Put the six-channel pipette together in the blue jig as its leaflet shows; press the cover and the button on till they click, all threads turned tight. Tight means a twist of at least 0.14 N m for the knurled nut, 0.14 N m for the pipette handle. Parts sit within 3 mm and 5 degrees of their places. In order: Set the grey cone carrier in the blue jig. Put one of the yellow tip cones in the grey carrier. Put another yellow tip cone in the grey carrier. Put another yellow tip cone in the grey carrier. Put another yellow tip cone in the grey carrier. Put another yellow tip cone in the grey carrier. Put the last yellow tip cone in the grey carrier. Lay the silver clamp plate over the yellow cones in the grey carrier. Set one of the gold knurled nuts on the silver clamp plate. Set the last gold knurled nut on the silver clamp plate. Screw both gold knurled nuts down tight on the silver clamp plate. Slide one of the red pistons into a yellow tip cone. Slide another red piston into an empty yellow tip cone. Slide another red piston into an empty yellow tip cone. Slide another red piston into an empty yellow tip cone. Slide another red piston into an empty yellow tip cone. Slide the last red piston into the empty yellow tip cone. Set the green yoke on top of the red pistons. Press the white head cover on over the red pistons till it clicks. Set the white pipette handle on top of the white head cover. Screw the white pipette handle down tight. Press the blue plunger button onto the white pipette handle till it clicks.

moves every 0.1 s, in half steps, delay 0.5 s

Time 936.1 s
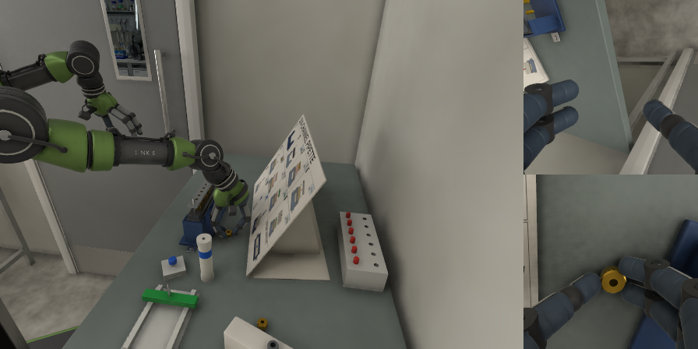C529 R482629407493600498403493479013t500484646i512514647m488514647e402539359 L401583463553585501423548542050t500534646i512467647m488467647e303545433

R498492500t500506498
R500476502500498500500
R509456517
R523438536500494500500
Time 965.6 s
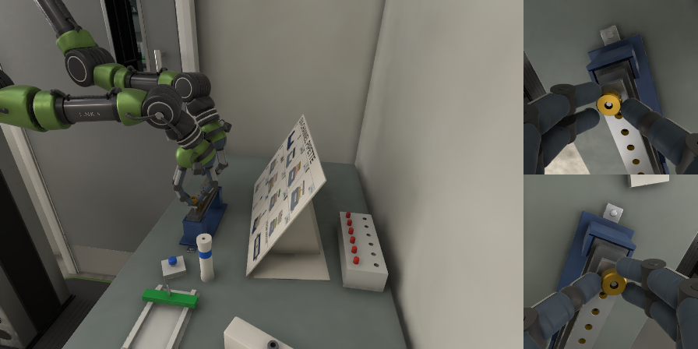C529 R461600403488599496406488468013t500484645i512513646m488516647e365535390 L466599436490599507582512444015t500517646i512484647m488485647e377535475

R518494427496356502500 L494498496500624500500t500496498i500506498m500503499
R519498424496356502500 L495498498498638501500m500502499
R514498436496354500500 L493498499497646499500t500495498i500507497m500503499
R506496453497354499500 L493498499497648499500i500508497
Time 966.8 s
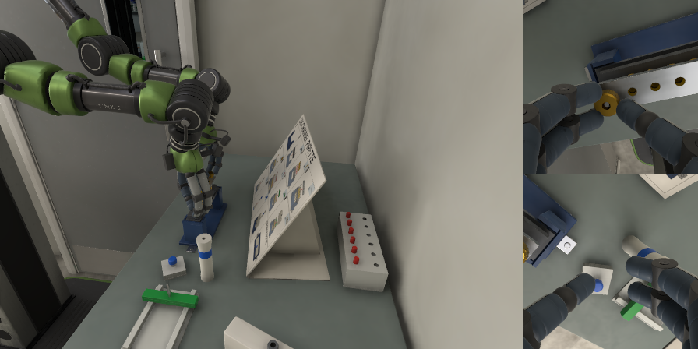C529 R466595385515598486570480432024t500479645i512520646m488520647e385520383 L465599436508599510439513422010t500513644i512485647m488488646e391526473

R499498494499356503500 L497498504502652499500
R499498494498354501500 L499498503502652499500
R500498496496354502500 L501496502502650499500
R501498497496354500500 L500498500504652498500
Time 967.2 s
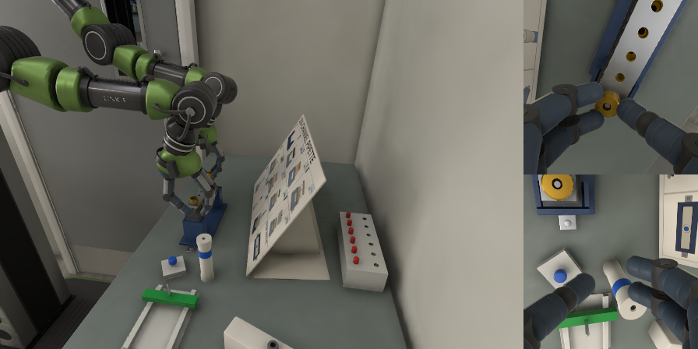C529 R466595384521598501598479505024t500479645i512520646m488520647e386519384 L465599436513599500401513494010t500513644i512485647m488488645e397519468

R502498499494354501500 L500498500503652496500
R503496501495356498500 L502498499503652496500i500506498m500502500
R498496510495356498500 L502498499501652497500
R495496522494356496500 L504498498501650497500
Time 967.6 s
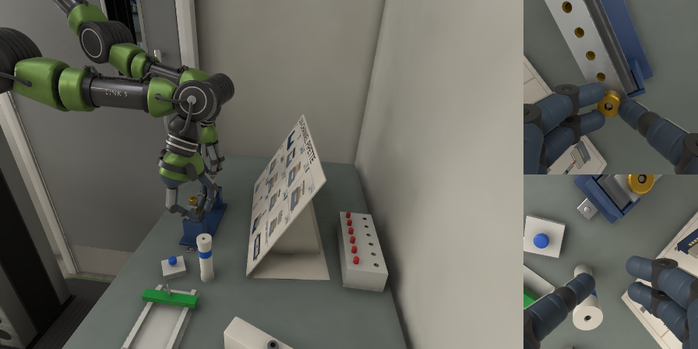C529 R467595384513598516563479575024t500479645i512520646m488520647e385520386 L465599437508599490430513570010t500515645i512487646m488489645e396518465

R486496544493354494500 L505498496500650496500
R478496566495358494500 L505500496500650496500
R472496580497374493500 L503500496500652496500
R471496583497396495500 L502500495500648496500
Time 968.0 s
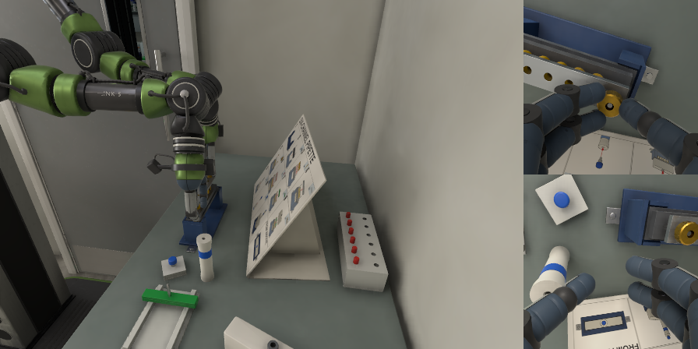C529 R467595384497598518486481597024t500479645i512520646m488520647e380524387 L466599437498599487507513599010t500515645i512487646m488490645e389525465

R475502565500426496500 L500498496499626494500
R482506546501452497500 L498500496497598495500
R490514525502476499500 L499500498498560496500
R493520512 Lt500495499i500504499m500500499
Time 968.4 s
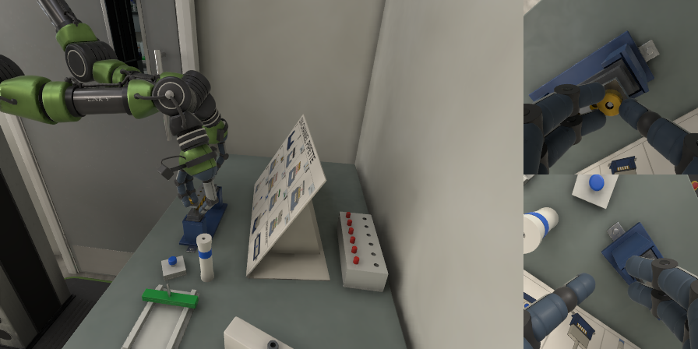C529 R466595389487599509419485556024t500479645i512520646m488520647e372531388 L466599436488599492579514560010t500515645i512487646m488490646e381531469

R495522503
R497520499500500500500 Lt500496499m500501500
Li500505498
Lt500497499
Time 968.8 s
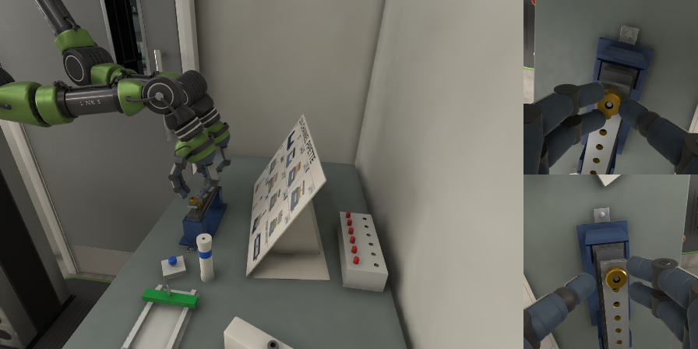C529 R462595401488599501401488510024t500479645i512520646m488520647e365535391 L466599436487599502599513490010t500515645i512487646m488489646e377535473

Li500505498
Lt500498499i500504498m500501499
hold
hold
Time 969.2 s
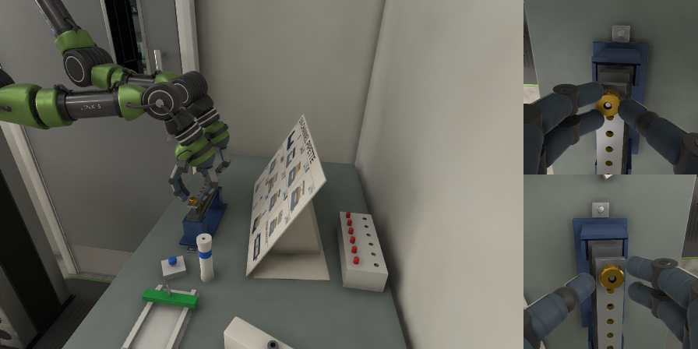C529 R461599403488599501401488506024t500479645i512520646m488520647e365535391 L466599436488599503597512477010t500514645i512486647m488488645e377535474

R496500502t500505500i500495500m500494499 L498500501500502500500t500499500i500502500m500500501
R496502502500502500500 Lt500500501i500500501
Rt500505500m500494499 Lt500501500i500499500m500499500
R497500499500504500500t500501500i500499500m500499500 L496496500t500503500i500497500m500497500
R497498499500508500500t500504498i500498499m500497499 L498488501t500504500i500496500m500496500
R499498498500514500500t500507497i500496498m500495498 L499478503500496500500t500505500i500495500m500493500
R499498498500530500500t500505498i500497499m500496499 L503470512500476500500i500497500
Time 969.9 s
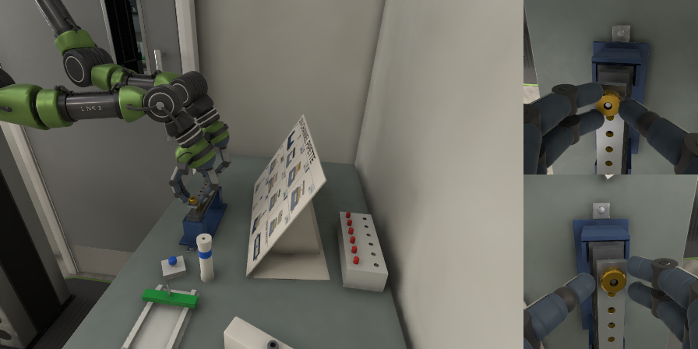C529 R461599402488599501401488506022t500480645i512519646m488520647e365535391 L466600436488599503597512477011t500515645i512485646m488488646e377535474

R499498498500550500500t500503499m500497499 L511470528500450500500m500496500
R498496496500578500500t500503499m500496499 L522478556500414500500
R498496496500602500500 L532486582500384500500
R496498495498622501500m500495498 L537494602500364500500
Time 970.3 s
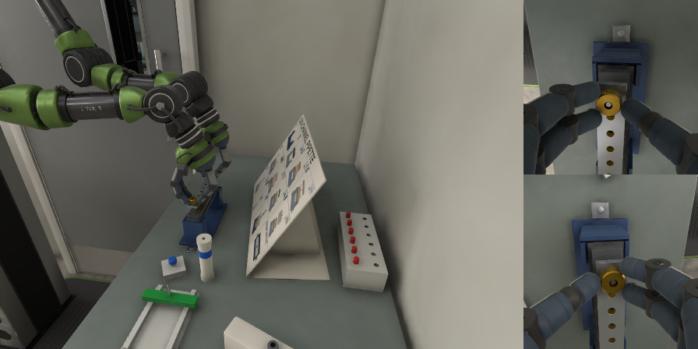C529 R461600402488599501401487508014t500484645i512515646m488515646e365535391 L466599436488599503596512476016t500517645i512483647m488486646e377535474

R496498497497636499500 L539498605502356499500
R494498496497644499500t500504499i500498499m500494498 L530498587502354499500
R494496496497648499500i500497499 L519498564502354499500
R492496497499650498500t500505498m500494498 L507496534502354499500
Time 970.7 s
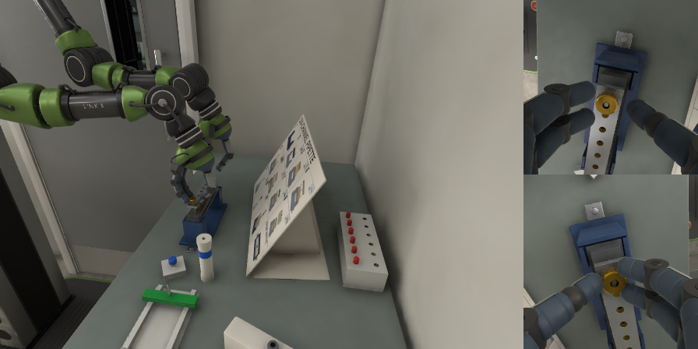C529 R461600402488599505406487532012t500486644i512514646m488515646e366534392 L468595439487599500599513499024t500521645i512480647m488481646e378535474

R491498500500650500500t500506498i500496499m500493498 L499496516503354501500
R491498500500650500500 L495496503503354501500
R492498502501648502500 L493498499503354501500
R493498503501648502500 L493498499503354501500
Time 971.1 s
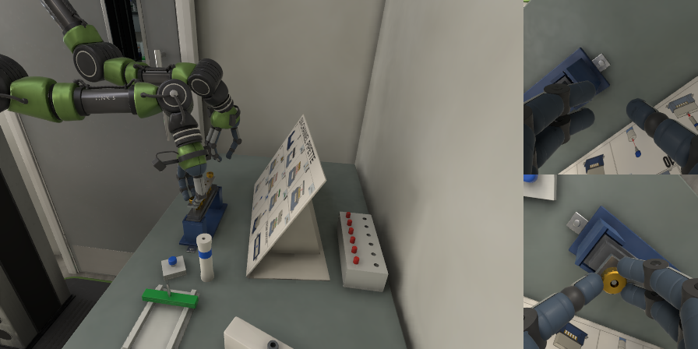C529 R461600402494599511451487586011t500486644i512513646m488515646e371531395 L474595456491599490571513570024t500521645i512480647m488480646e385531476

R493498503501648502500 L493496499501354502500
R495496503501650502500 L492496497500356500500
R495496504501650502500 L494496496500356500500
R495496504503650501500 L494498496500354500500
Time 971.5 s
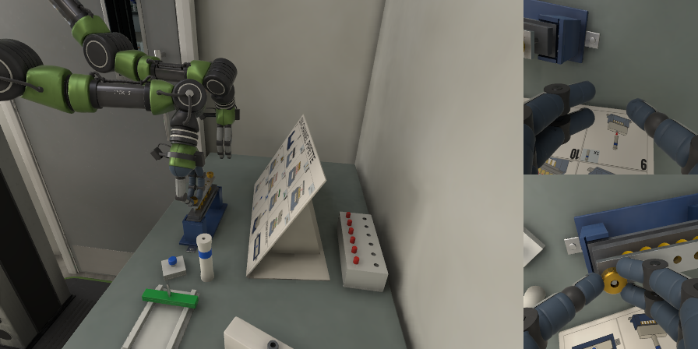C529 R460600402505599512533487593010t500486644i512513645m488515646e380524396 L476595460501599487496513599024t500521645i512480647m488480646e394524475

R495498504503650501500 L496496495501354502500
R497498504502650499500 L494496496499354503500
R499498503502650499500 L494496492498354501500
R499498503502650499500 L490496485498354501500
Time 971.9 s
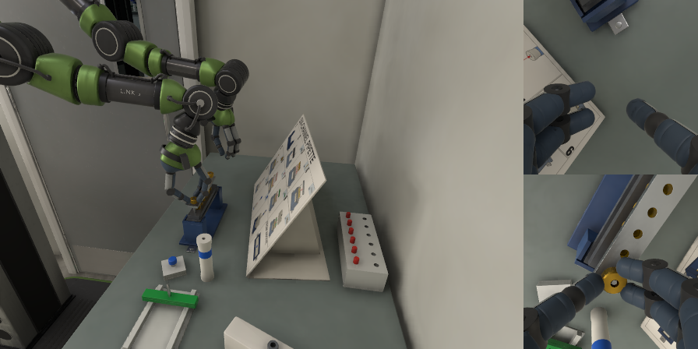C529 R460600402512599504592487538010t500486644i512513646m488514646e387517395 L475595459510599492424513564024t500521645i512480647m488480646e401517475

R501498502504650498500 L485496469500354500500
R501498502504650498500 L474496441498354501500
R503498501503650496500 L465498417500354500500
R504498500503650496500 L459498400498354501500
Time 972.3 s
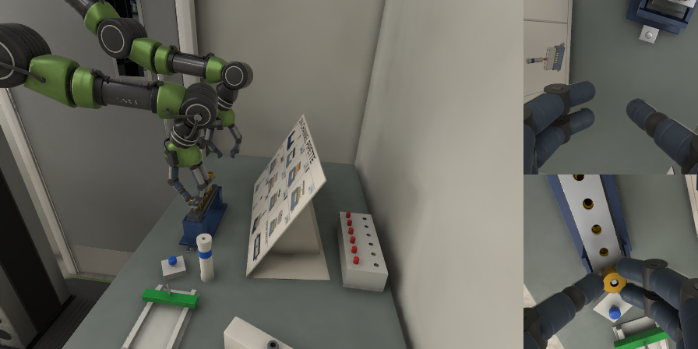C529 R460600403511599493589487456010t500486644i512513646m488514646e386518391 L475595459512599502402513487024t500521645i512480647m488480646e403516478

R504498498502650495500 L458498398500354500500
R505498497500650496500 L467502416497354499500
R503498496500646496500 L477508442499356498500
R503500496500626496500 L488514470496372497500
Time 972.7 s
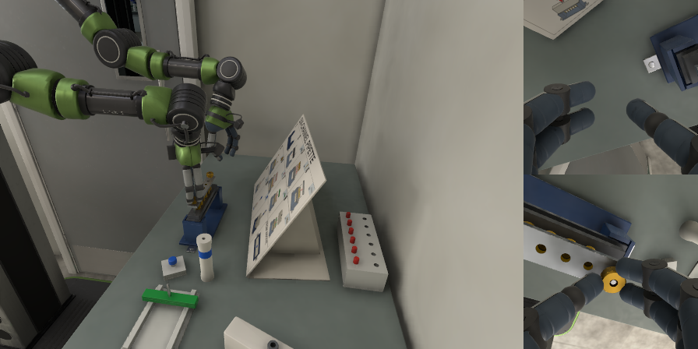C529 R460600403502599487526487405010t500486645i512513646m488514646e378526388 L474594455507599511443513419024t500521645i512480647m488480646e395524480

R501500497502600495500 L495520489498394496500
R501500497500562496500 L496520497499426498500
Rt500505499i500499500m500495498 L496520502499452498500
Rt500503499m500496498 L496512500
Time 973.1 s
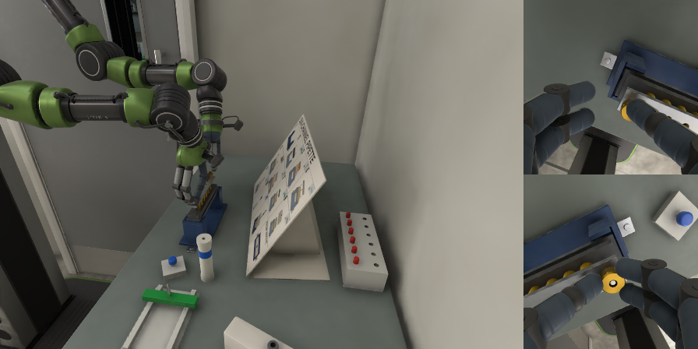C529 R461600403492599489446486417010t500485645i512512645m488514646e369532388 L468594439496599513522514403024t500521645i512480647m488480646e384532477

hold
L497500499500498500500
Ri500499499
hold
